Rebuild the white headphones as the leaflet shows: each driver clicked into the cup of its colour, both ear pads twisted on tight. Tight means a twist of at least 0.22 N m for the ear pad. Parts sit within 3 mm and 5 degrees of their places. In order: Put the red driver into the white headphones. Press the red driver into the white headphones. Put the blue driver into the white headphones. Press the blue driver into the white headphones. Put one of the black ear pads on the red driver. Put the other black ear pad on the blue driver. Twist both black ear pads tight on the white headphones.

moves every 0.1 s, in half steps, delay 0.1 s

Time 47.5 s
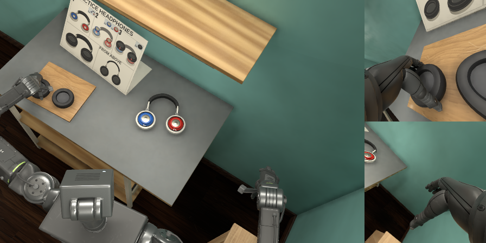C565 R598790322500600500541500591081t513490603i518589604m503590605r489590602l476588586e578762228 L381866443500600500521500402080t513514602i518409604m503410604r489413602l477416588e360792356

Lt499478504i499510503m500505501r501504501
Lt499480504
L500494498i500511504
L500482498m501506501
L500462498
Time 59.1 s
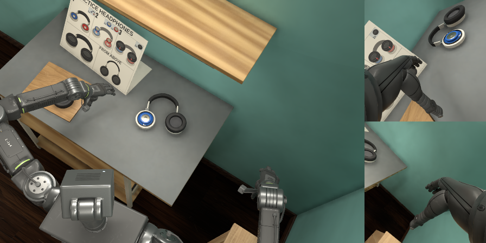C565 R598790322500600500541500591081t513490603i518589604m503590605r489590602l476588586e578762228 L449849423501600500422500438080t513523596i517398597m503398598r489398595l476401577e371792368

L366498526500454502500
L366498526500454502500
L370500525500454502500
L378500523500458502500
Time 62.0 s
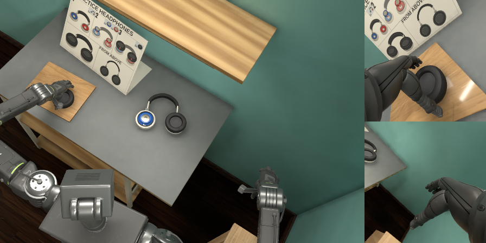C565 R598790322500600500541500591081t513490603i518589604m503590605r489590602l476588586e578762228 L409864431500600499460500408080t513523596i517398597m503398598r489398595l476401577e358794353

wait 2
L500498498
hold
Lt500498502i500503502m500503502r500503502l500502502
Lt500491505i500509505m500509505r500509506l500508506
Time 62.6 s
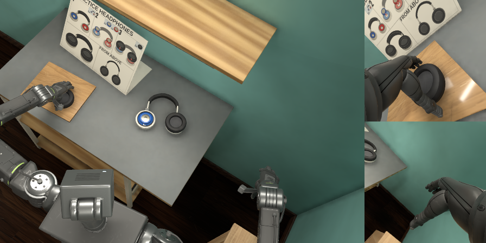C565 R598790322500600500541500591081t513490603i518589604m503590605r489590602l476588586e578762228 L409866431500600500460500408080t513523596i517398597m503398598r489398595l476401577e358794354

Lt500488507i500512508m500512507r500512507l500511508
Li500511506m500512505r500513505l500510507
Lt500494503i500510504m500512502r500513502l501509506
Lt500493502i500500499m500499499r500503500l500502501
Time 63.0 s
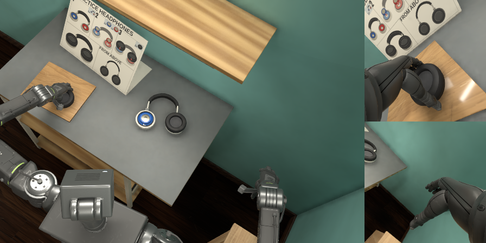C565 R598790322500600500541500591081t513490603i518589604m503590605r489590602l476588586e578762228 L409866431500600500460500408080t513514602i518408603m503409604r489410602l476412585e358794354

Lt499484504i500502500m500499499r501499500
Lt499475506i500503501m501500500r501497500l500498499
Lt499479504i500508502m500505501r501503501
Lt499482504m500507502r500506502
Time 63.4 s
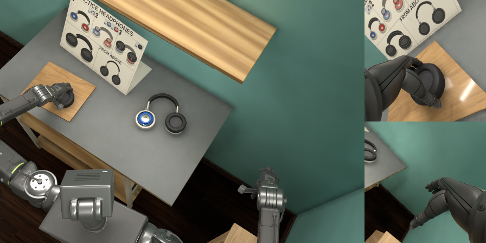C565 R598790322500600500541500591081t513490603i518589604m503590605r489590602l476588586e578762228 L409866431500600500460500408080t513511603i518408602m503407603r489409601l476414587e358794354

L500498500t499483503i499510503r501502501
L500490498r501502501
L500476498r501503501
L500452498
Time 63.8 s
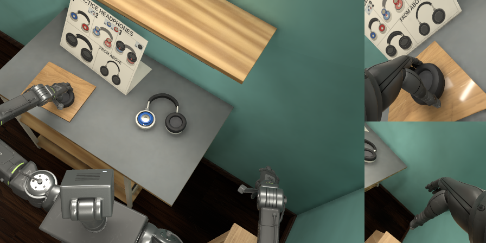C565 R598790322500600500541500591081t513490603i518589604m503590605r489590602l476588586e578762228 L409865431500600500460500408080t513511603i518408602m503408604r489409601l477414587e358794354

L502432498
L516424495500498500500
L535430490500496500500
L565450482500492500500
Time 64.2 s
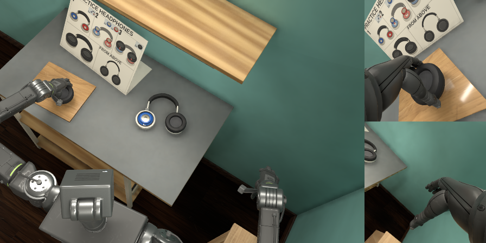C565 R598790322500600500541500591081t513490603i518589604m503590605r489590602l476588586e578762228 L411854431500600500461500408080t513511603i518408603m503408604r489409602l477414587e357793352

Re500500500 L594468475500488500500e524494535
L614482471500486500500e539494552
L622488469500486500500
L626490469500486500500
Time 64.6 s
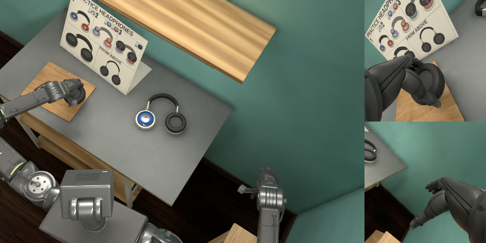C565 R598790322500600500541500591081t513490603i518589604m503590605r489590602l476588586e578762228 L427849427500600500467500405080t513511603i518408603m503408604r489409602l477414587e360792356

L628492467500486500500
L628492467500484500500e582498577
L628492467500484500500e594494576
L626492467500484500500
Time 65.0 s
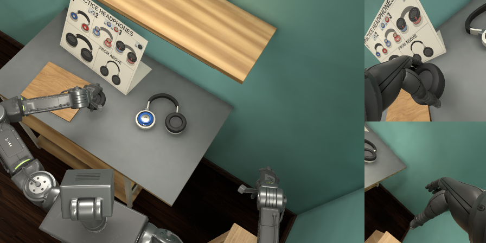C565 R598790322500600500541500591081t513490603i518589604m503590605r489590602l476588586e578762228 L449848422500600500476500403080t513511603i518408603m503408604r489409602l477414587e372792369

L626492467500486498500e612492569
L626494467500486498500e623474559
L626492467500486498500e635452552
L622490469500486500500e642436540
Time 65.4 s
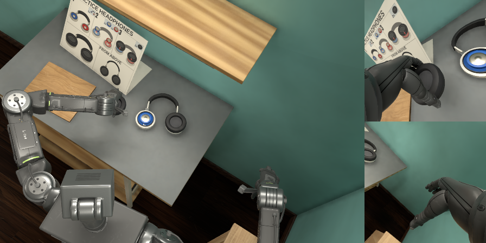C565 R599790322500600500541500591081t513490603i518589604m503590605r489590602l476588586e578762228 L471847416500600499485499401080t513511603i518408603m503408604r489409602l477414587e390790381

L612490470500486500500t499484504i499509503m501507501r501504501e639434526
L587492477502488500500e618438511
L561496482e588452501
L531502490m501506501r500506502e554468497
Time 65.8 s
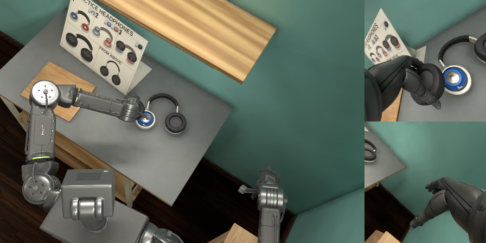C565 R599790322500600500541500591081t513490603i518589604m503590605r489590602l476588586e578762228 L490846412500600500493500400080t512512603i518409603m503408604r489410602l477414587e414779386

L510506497500498500500e528482498
L500508498
L498506500r501504501
hold
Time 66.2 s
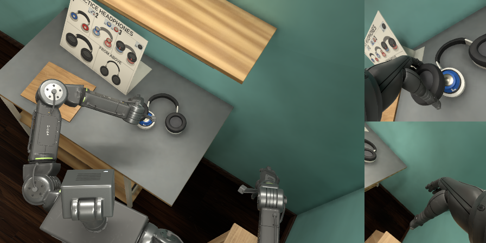C565 R599790322500600500541500591081t513490603i518589604m503590605r489590602l476588586e578762228 L493847411500600500495500400080t512512603i518409603m504408604r489410602l477414587e421774386

hold
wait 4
L494500500
hold
hold
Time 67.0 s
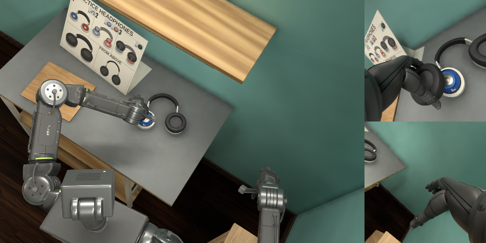C565 R599790322500600500541500591081t513490603i518589604m503590605r489590602l476588586e578762228 L493847411500600500495500400080t512512603i518409603m504408604r489410602l477414587e421775386

hold
Lt500483504i498508502m500506501
hold
hold
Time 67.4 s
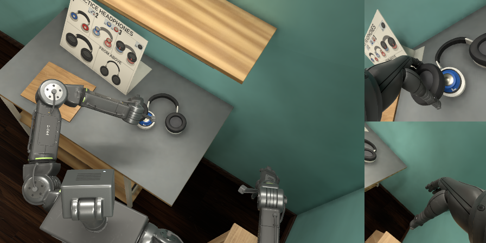C565 R599790322500600500541500591081t513490603i518589604m503590605r489590602l476588586e578762228 L493847411500600500495500400080t513512603i517409603m503408604r489410602l477414587e420775386

L504504498
L514512497
L528526496
L538536494
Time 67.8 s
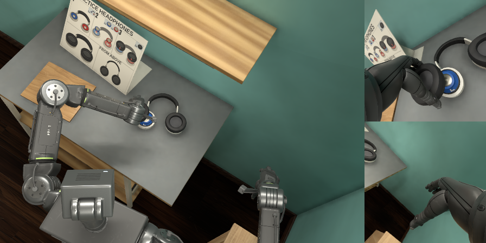C565 R599790322500600500541500591081t513490603i518589604m503590605r489590602l476588586e578762228 L494849411500600500495500400080t513512603i517409603m503408604r489410602l477414587e422775386

L540542496
L534542496
L520538497
L508532496t498484503i500508502
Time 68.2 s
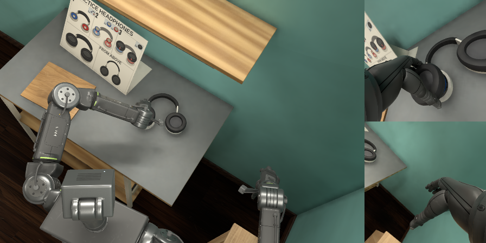C565 R599790322500600500541500591081t513490603i518589604m503590605r489590602l476588586e578762228 L501856411499600500495500400080t513512603i517409603m503408604r489410602l477414587e429780387

L500526498
L498522498e508512500
L498518498e506508500
L498512500e504506500
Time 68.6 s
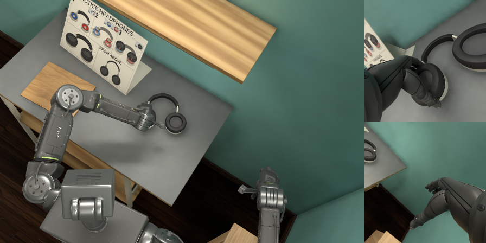C565 R599790322500600500541500591081t513490603i518589604m503590605r489590602l476588586e578762228 L502861411499600500495500400080t512512603i518410603m503408604r489410602l477414587e432784387

Le502504500
hold
hold
hold
L496504498500514498500
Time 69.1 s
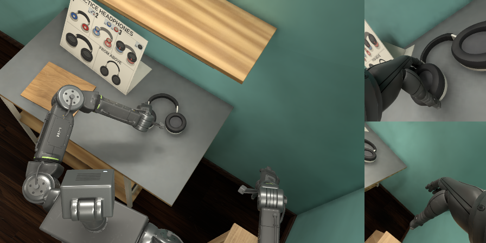C565 R599790322500600500541500591081t513490603i518589604m503590605r489590602l476588586e578762228 L502862411500600500495500400080t512512602i518410603m503409604r489410602l477414587e432784387

L496504498500528498500
L496504496500548500500e466492502
L496504496500564500500
L494504496500576500500
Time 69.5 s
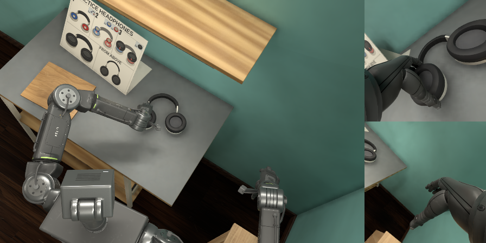C565 R599790322500600500541500591081t513490603i518589604m503590605r489590602l476588586e578762228 L502862410500600500476500403080t512512602i518410603m503409604r489410602l477414587e429784387

L494502496500580498500e448490501
L492504496500580498500
L492504496500580498500e458494498
L492504496500580500500e460504498
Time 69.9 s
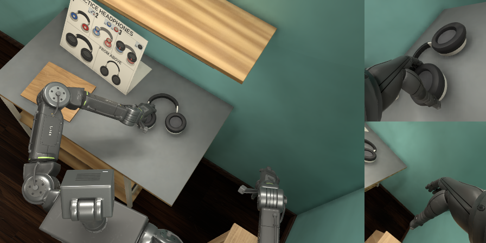C565 R599790322500600500541500591081t513490603i518589604m503590605r489590602l476588586e578762228 L501862409500600500435500424080t512512602i518410603m503409604r489410602l477414587e421781387

L492504498500580500500e468518500
L492504498500578500500t500484504i499508503r502505501e476520501
L492504500500578498500e482526501
L492504502500578498500
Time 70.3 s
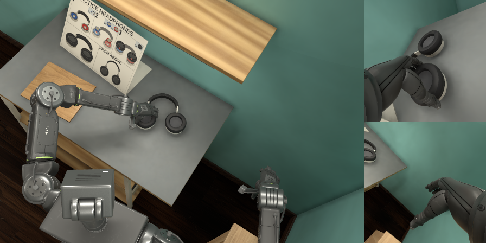C565 R599790322500600500541500591081t513490603i518589604m503590605r489590602l476588586e578762228 L501862409499600500407499462080t512512603i517409603m503409604r489410602l477414587e415782387

L494504502498580498500
L492504502498580498500
L492504500498580498500
L492504500498580498500
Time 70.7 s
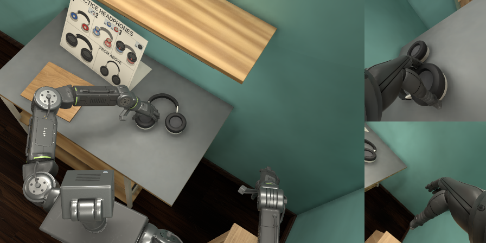C565 R599790322500600500541500591081t513490603i518589604m503590605r489590602l476588586e578762228 L500862409499600501400499508080t514513603i518409603m503409604r490411602l477414587e413791387

L494504500498580498500
L494504502498580498500e558530499
L494504502498578498500t497483503
L494504502500568498500e568508500
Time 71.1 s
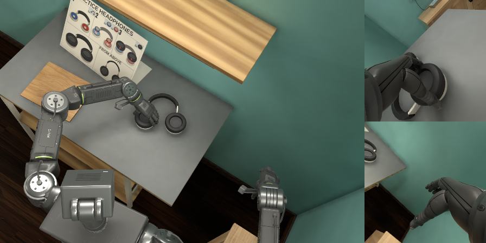C565 R599790322500600500541500591081t513490603i518589604m503590605r489590602l476588586e578762228 L499862410500600500415499553080t514513603i518409603m503409605r490411602l477414587e418800387

L496504502500552498500
L498502500500532500500
L498502500
hold
